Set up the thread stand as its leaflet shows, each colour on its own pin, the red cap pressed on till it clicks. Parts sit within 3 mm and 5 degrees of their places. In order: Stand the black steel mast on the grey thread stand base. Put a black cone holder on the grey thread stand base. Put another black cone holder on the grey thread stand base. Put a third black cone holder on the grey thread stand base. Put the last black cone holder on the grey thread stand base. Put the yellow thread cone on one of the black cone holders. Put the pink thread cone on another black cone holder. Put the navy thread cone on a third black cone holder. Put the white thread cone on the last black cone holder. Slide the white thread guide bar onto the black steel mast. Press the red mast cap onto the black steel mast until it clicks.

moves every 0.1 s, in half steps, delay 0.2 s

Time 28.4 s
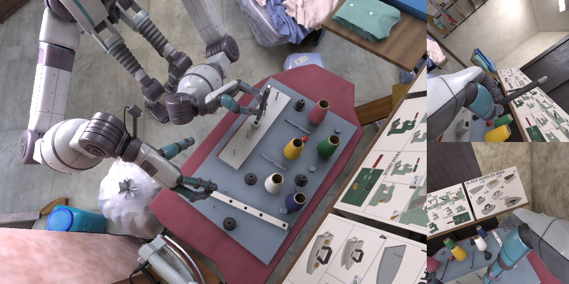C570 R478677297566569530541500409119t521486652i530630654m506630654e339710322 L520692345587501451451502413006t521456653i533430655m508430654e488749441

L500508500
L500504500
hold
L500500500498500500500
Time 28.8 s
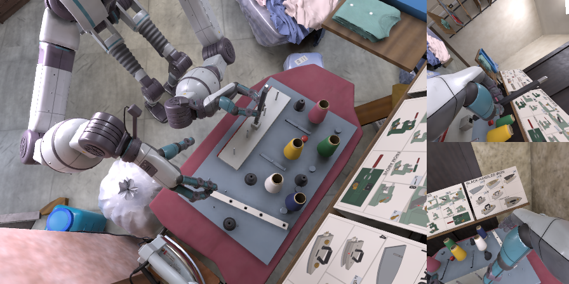C570 R478677297566569530541500409119t521486652i530630654m506630654e339710322 L519695345588500453453500412006t521456653i533430655m508430654e487750441

hold
hold
L498504500498504496500e511500511
L496508502497508494500e523500518
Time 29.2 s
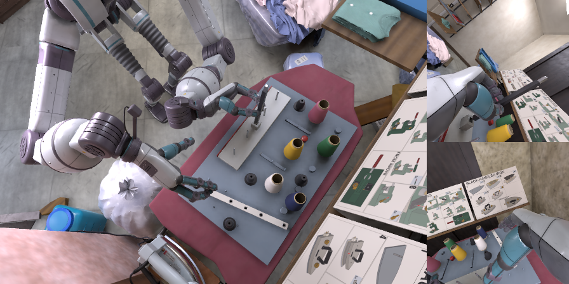C570 R478677297566569530541500409119t521486652i530630654m506630654e339710322 L519695345588500453453500412006t521456653i533430655m508430654e486750441

L496512504497508494500e526500520
L496510502e523498514
L498508500500502498500e513498507
L500510500e503502506
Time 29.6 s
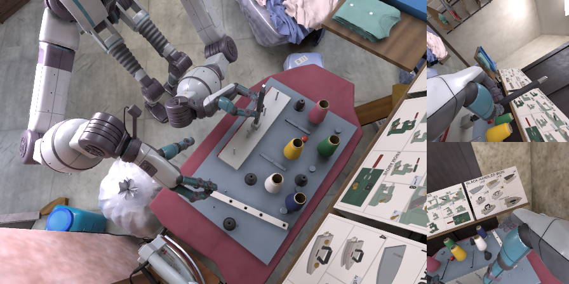C570 R478677297566569530541500409119t521486652i530630654m506630654e339710322 L519696346586496449449500414006t521456653i533430655m508430654e491750444

L500522500500500500500e497508510
L500530500e493510511
L500534500e493512511
L500530500e493510509
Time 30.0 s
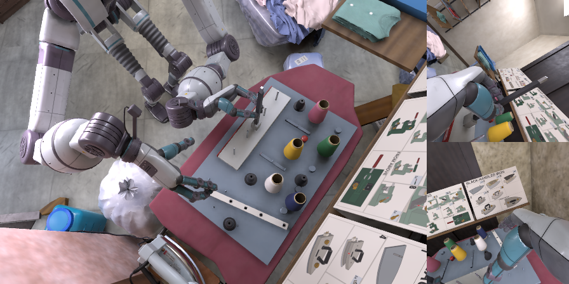C570 R478677297566569530541500409119t521486652i530630654m506630654e339710322 L519699346586495449449500414006t521456653i533430655m508430654e491751446

hold
L500506500
hold
hold
